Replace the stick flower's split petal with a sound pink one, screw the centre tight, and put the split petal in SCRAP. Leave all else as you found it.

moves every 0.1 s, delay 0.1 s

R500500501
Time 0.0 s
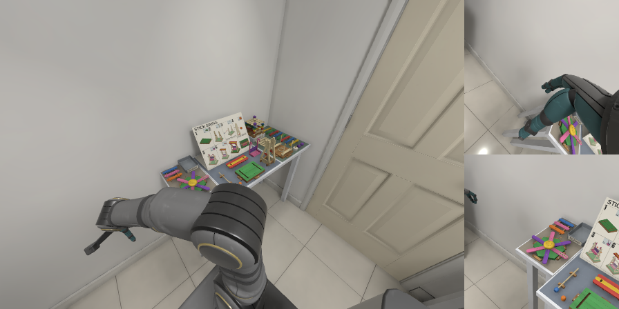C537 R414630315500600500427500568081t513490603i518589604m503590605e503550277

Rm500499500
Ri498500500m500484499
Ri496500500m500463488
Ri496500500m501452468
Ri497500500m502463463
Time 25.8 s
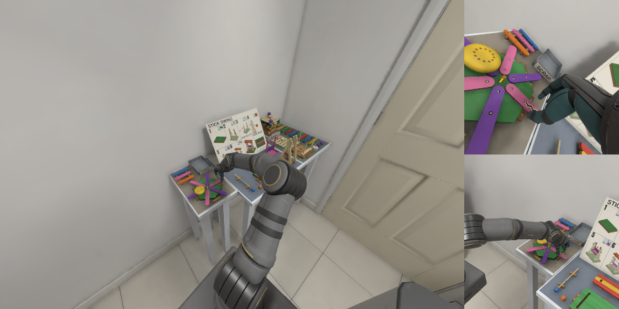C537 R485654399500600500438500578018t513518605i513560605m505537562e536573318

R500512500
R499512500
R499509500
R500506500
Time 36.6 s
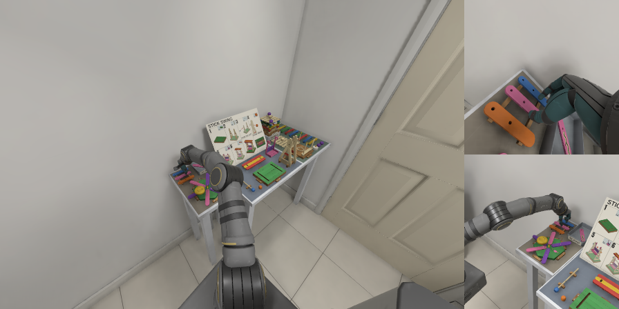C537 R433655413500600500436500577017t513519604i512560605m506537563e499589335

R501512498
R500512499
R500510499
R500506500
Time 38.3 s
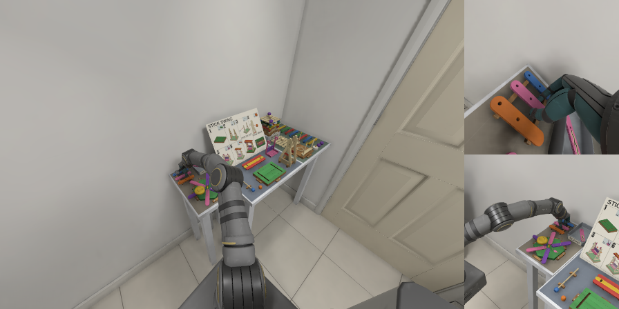C537 R433661412500600500436500577009t513523604i513552605m506537561e499590335

R500493500
R500491500
R500491500m500500498
R500493500
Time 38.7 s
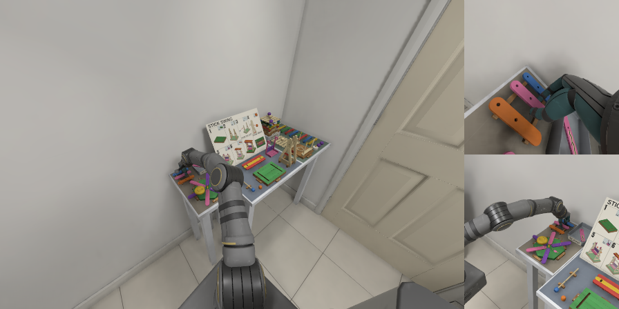C537 R433659412500600500436500577008t513524605i513553606m506537559e499589335

R500495500
hold
hold
hold
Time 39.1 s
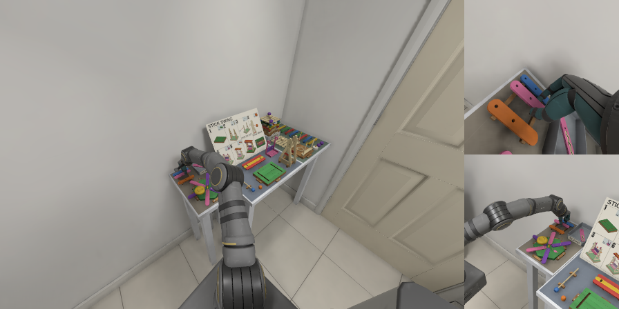C537 R433657412500600500436500577008t513524605i513553606m506537557e499589335

R502488500
R505478498
R517472495
R530476491501500499500
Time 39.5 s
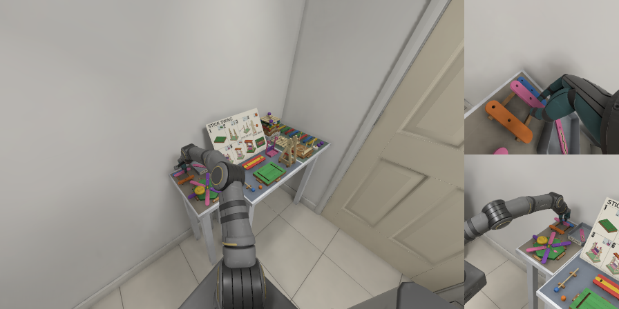C537 R434652412500600500436500577008t513524605i513553606m506537557e500587334

R544483488501501498500
R552492486502501497500e536473482
R556498485501501497500
R557500484502501497500
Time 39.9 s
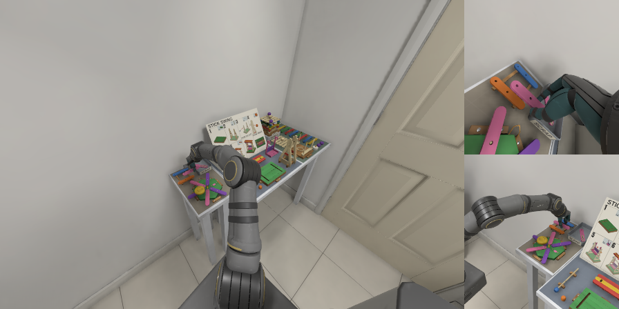C537 R451646408502600502436500577008t513524605i513553606m506537557e510577329

R556500484
R556500484502501497500
R554502485
R550505486501501497500
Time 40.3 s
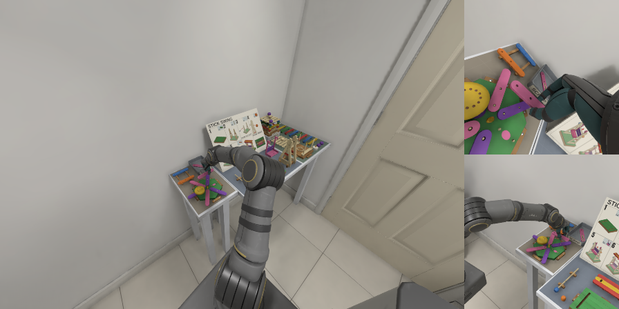C537 R472647402506600505437500578008t513524605i513553606m506537557e523569320

R536512490
R521518494
R508520498
R502515500
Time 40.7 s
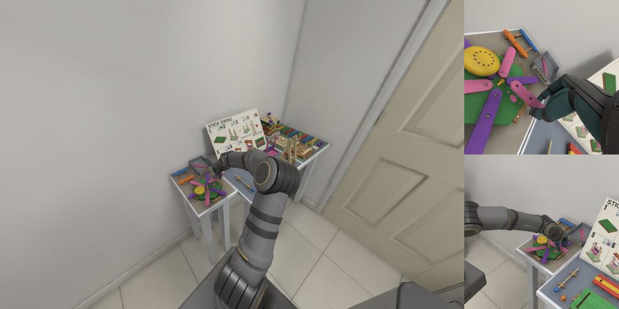C537 R484651399507600506438500578008t513524605i513553606m506537557e530567315

R499509500
R500506500
R499504500
hold
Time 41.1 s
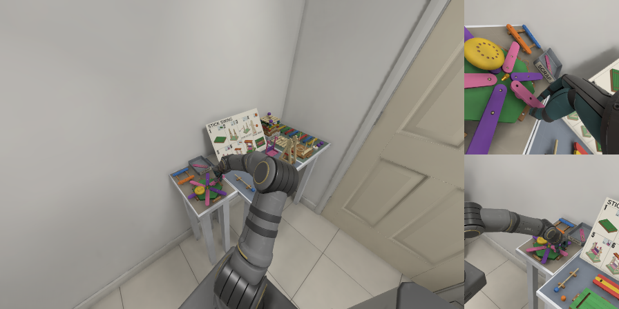C537 R485655398508600506438500578008t513524605i513553606m506537557e530569316

hold
hold
R500501500
R500503500501501499500
R500504500
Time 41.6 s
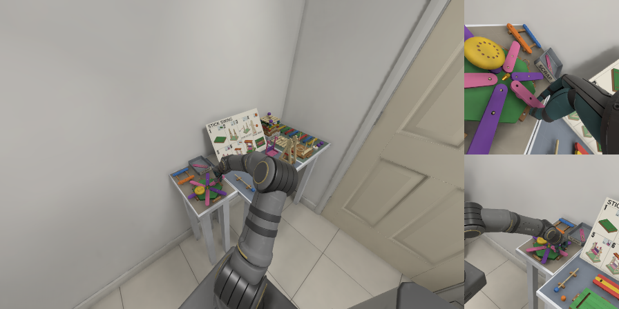C537 R485656398508600506438500578008t513524605i513553606m506537557e529569317

R499504501
R500504500
R500503500
R500502500
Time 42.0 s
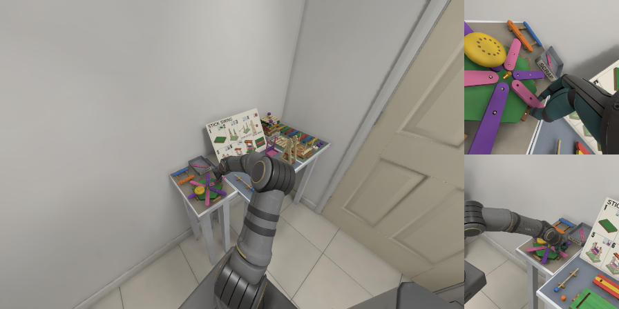C537 R485657399509599506439500579008t513524605i513553606m506537557e528569317

R499502500
R499502500
hold
R500501500
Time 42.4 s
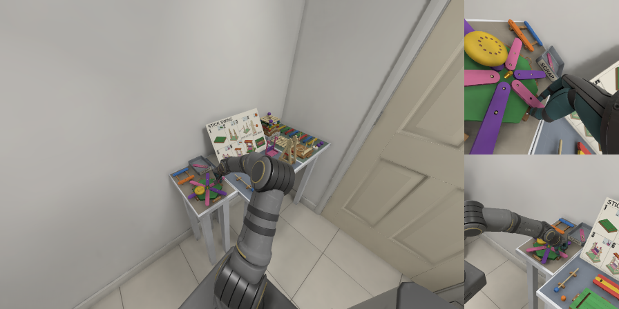C537 R485658398508599506439500579008t513524605i513553606m506537557e528569317

hold
hold
hold
R500501501498500503500
R501502501496499505500t500504499i500495499
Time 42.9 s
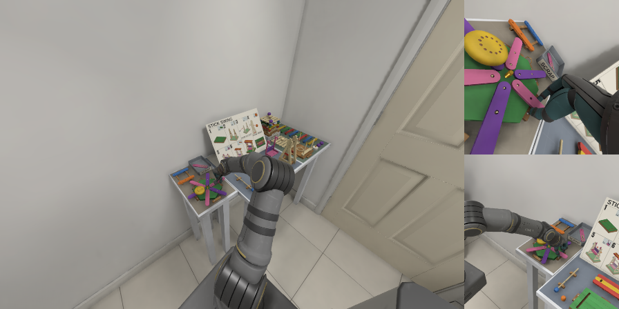C537 R485658398508599506439500579008t513524605i513553606m506537557e528569317

R501502501t500501500i500498500
R501501501t500499500i500501500
Rt500499500i500501500
Rt500498500i500502500
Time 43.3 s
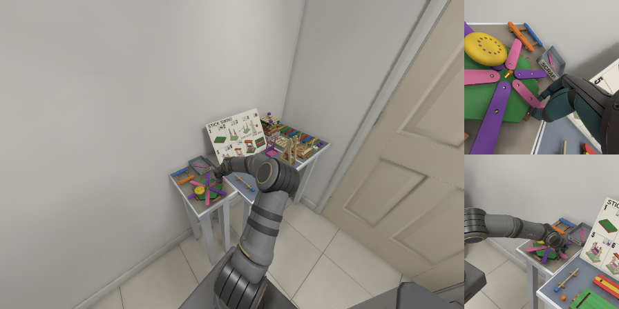C537 R485659399504600503438500578010t513523605i513554606m506537557e532572319

Rt500498500i500503500
Rt500495500i500507500m500500501
Rt500496500i500506499m500499503
Rt500498500i500503499
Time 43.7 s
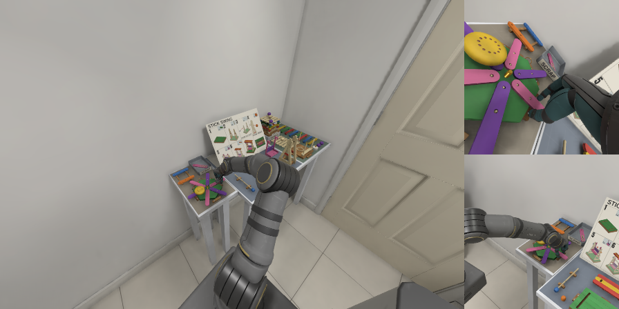C537 R485659399504600503438500578015t513520605i513558606m506537557e532572319

Rm499500504
hold
hold
R499489500m500500501
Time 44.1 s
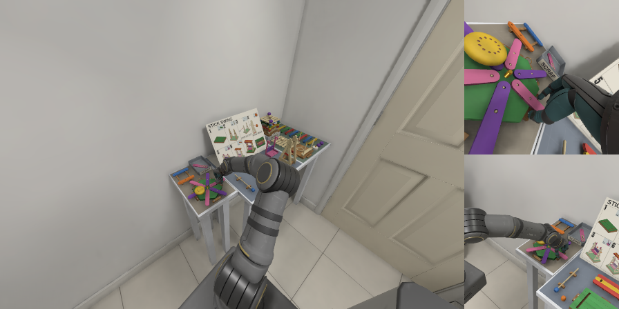C537 R485659399504600503438500578017t513519605i513560605m505536561e532572319

R498478498t500498500i500502500
R492469493499499501500t500492500i500508500
R483469487499497501500t500487500i500513500
R471478478499494501500t500483500i500516500e498490488
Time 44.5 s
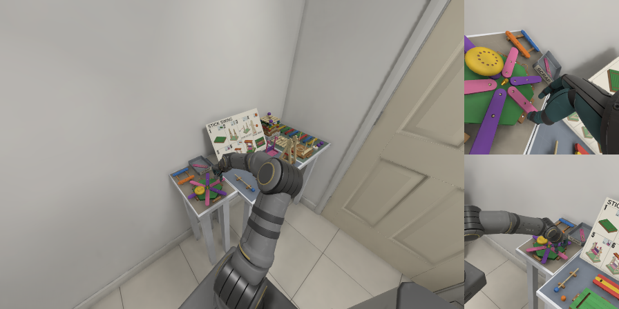C537 R483651397503600502437500578023t513515605i513564605m505536562e532569316

R462488471499492502500e495492491
R458496467498491502500
R460499469498491502500
R466501474498492501500
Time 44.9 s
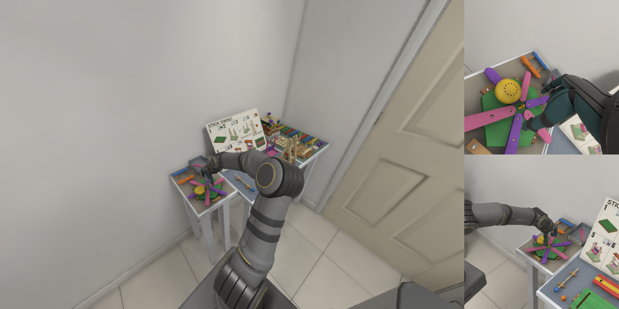C537 R470646386501600501430500571044t513500605i513578605m505536562e530565312

R475503480498494501500
R486505489499497501500
R494507496
R498507500
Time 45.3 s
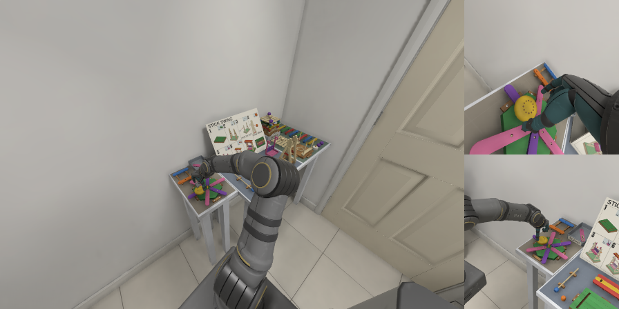C537 R461648380500600500425500567045t513500605i513578605m505536562e527564311

hold
R500502500
hold
hold
hold
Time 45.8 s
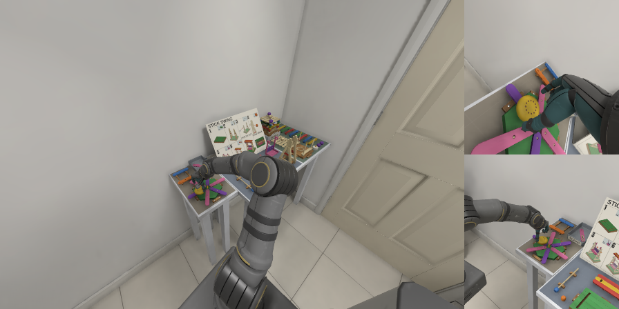C537 R461649380500600500425500567045t513500605i513578605m505536562e527564312

R499504501
R499508501
R499511500
R499512500
R499512500
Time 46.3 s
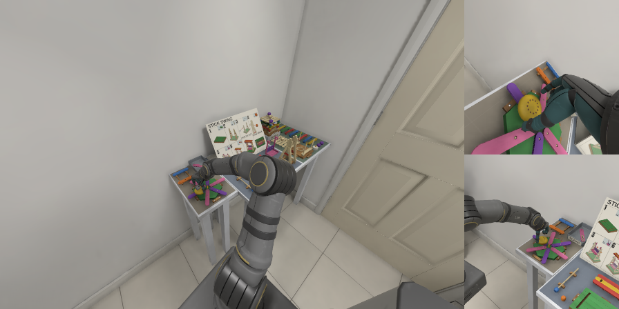C537 R461652380500600500425500567045t513500605i513578605m505536562e526565313

R500511500
R500508500
R500505500
R500503501
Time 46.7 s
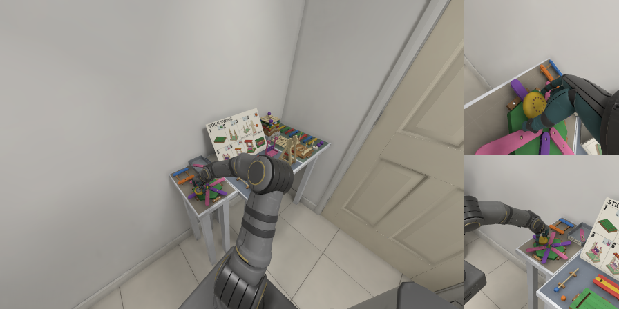C537 R461656380500600500425500567045t513500605i513578605m505536562e525566315

hold
hold
Rt500501500i500497500
Rt500503500i500495500
hold
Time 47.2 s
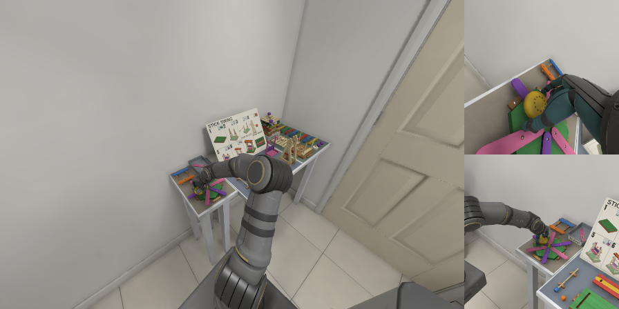C537 R461656380500600500425500567044t513500605i513577605m505536562e525566316

Rt500503500i500495500
Rt500503500i500495500
Ri500495500
Rt500502500i500495500
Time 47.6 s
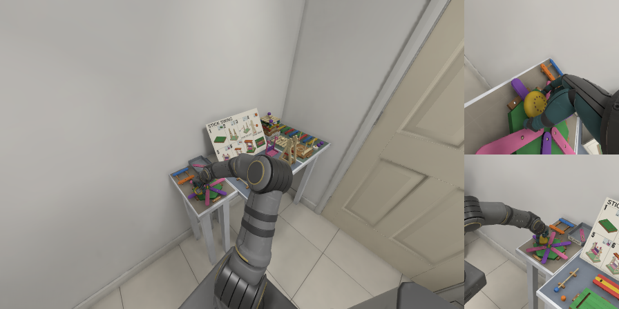C537 R461656380500600500425500567037t513504605i513571605m505536562e525566315

Rt500502500i500495500
Rt500502500i500495500
Rt500498500i500499500
Rt500504500i500495500
Rt501510500i501491499m500500498
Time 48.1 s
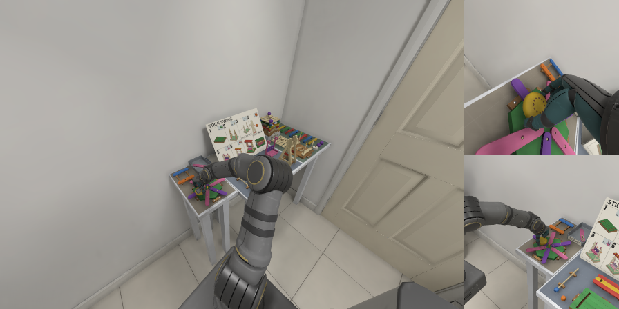C537 R461656380500600500425500567034t513505605i513566605m505536562e525566315

R499499500t501514499i501487498m500500497
R499497500
R499494500t500515499i501486498m500500497
R500492500m500500497
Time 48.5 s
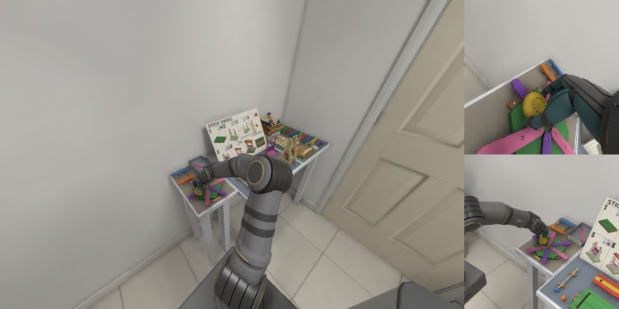C537 R461656380500600500425500567032t513506605i513565605m505536560e525566315

R500491500
R500492500m500500497
R500494501
R500496501
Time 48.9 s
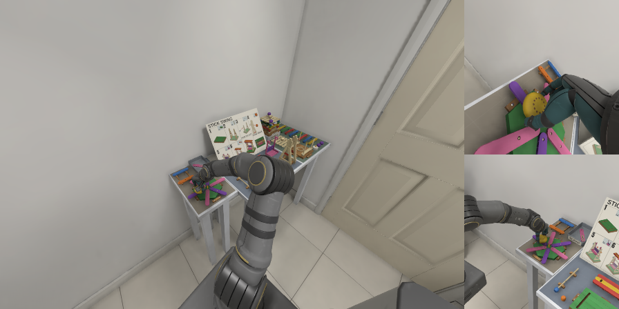C537 R461653380500600500425500567032t513506605i513565606m505537556e526565314

Rm500500498
hold
hold
R506500505m500501499
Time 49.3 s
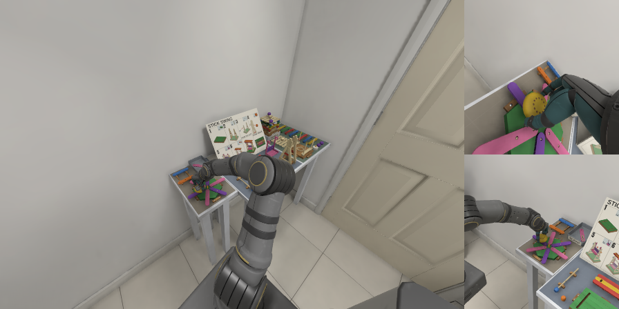C537 R461652380500600500425500567032t513506605i513565606m505537554e526565314

R512500511
R517500516
R518500517
R516500514
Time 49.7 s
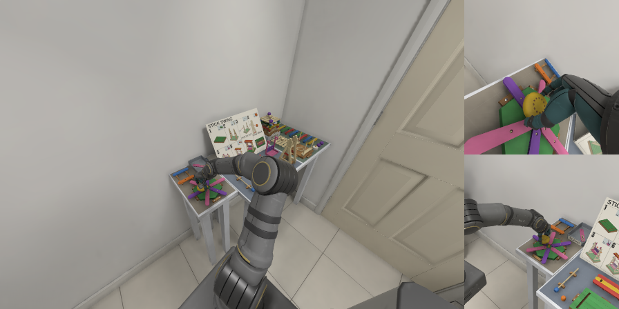C537 R464652383500600500425500567032t513506605i513565606m505537553e529567315

R512501510
R506502506
R502503502
R500503501
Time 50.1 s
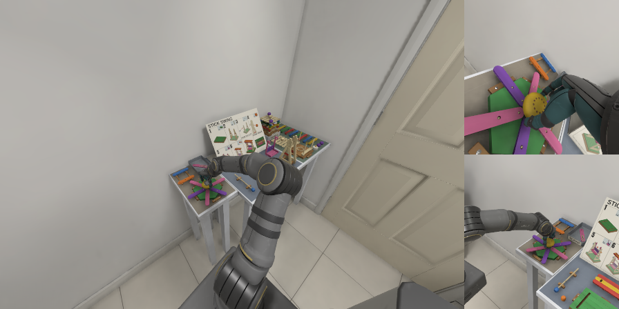C537 R469653387500600500425500567032t513506605i513565606m505537553e532570316

R499503500
R499503500
R500503500
hold
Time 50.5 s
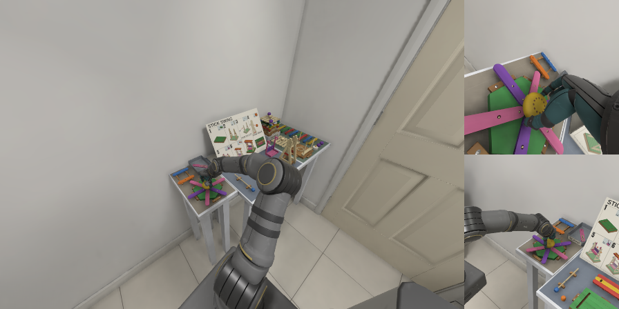C537 R469654387500600500425500567032t513506605i513565606m505537553e532570317

hold
hold
R499502500
R499504500
R499504500
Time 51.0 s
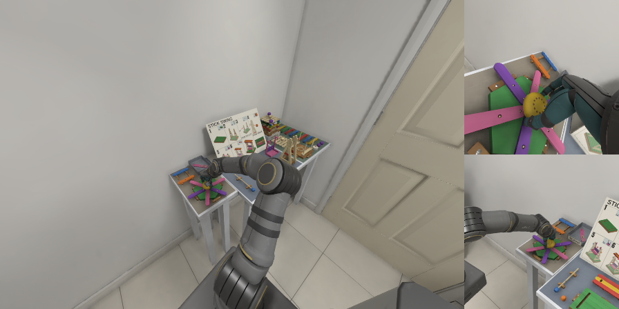C537 R469655387500600500425500567032t513506605i513565606m505537553e532570317

R500503500
hold
Rt500511499i501489498
Rt500504500i500496500
Rt500499500i500501500
Rt500499500i500501500
Rt500498500i500502500
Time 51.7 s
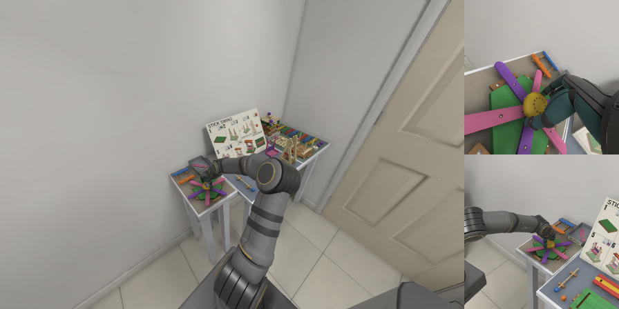C537 R469656387500600500425500567034t513505605i512566606m505537553e532571318

Rt500497500i500502500
Rt500494500i500507500m500500501
Rt500491500i500513500m500499505
Rt500494500i500511500m500500505
Rt500498500m500500505
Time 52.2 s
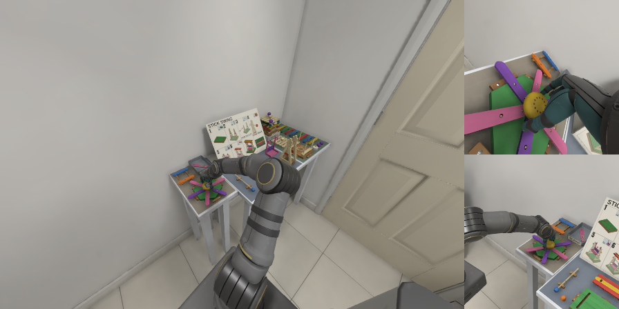C537 R469656387500600500425500567047t513498605i512577606m505537556e532571318

R499500501t500502500m500500505
R498500503
R496499504t500502500m500500503
R494499505
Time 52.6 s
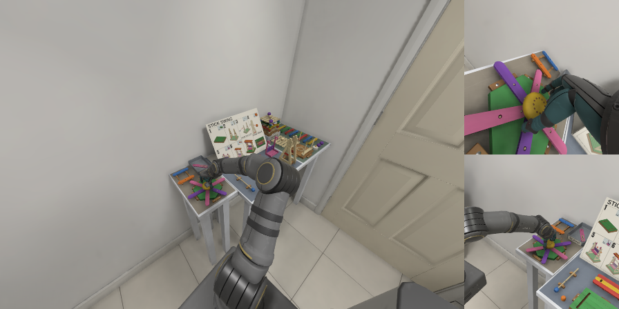C537 R469656388500600500425500567048t513498605i512580606m505537561e532571318

R493499504m500500501
R488499500500499500500
R482499496
R477499497500499500500t501504500
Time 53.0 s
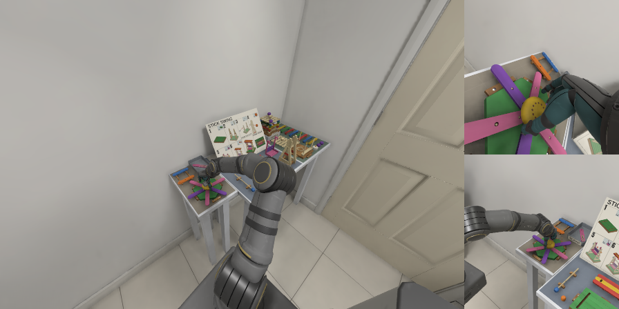C537 R466656388500600499425500566051t512495604i512580606m505537562e530571319

R477499502500499500500t501507501
R480499510500498500500t500509501
R484500516t498509501
R491500520501498500500t496509501
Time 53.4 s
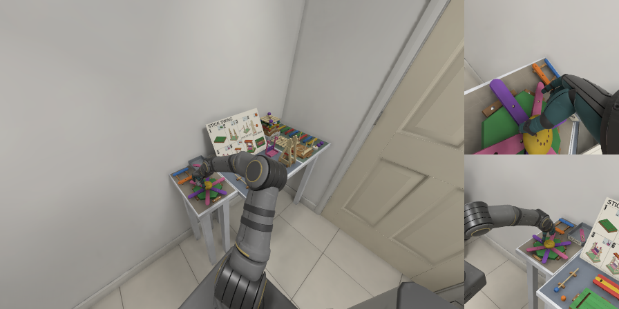C537 R458656389500600499424501565050t517496604i512580606m505537562e525571322

R498500522501498500500
R506500522t492504500
R512501518500498500500t491500500e511516509
R518500512500498500500t492497500
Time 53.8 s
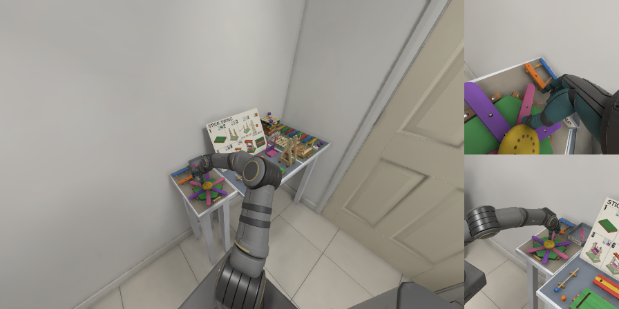C537 R457656396500600500423500564040t516506605i512580606m505537562e524576326

R521500506500498500500t493494499
R522500498500498500500t495491499
R520500491500498500500t498489499
R515500484t501488499
